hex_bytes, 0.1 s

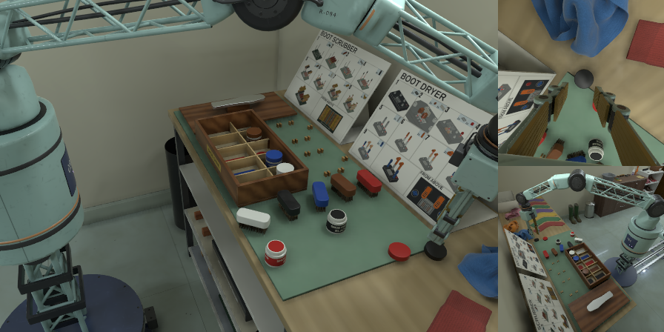R 440 632 695, -9 98 20, -61 10 -78, 55. Base. Camera 1525, 0 56 83, 100 0 0

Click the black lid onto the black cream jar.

8078038318088047FEB00800800800
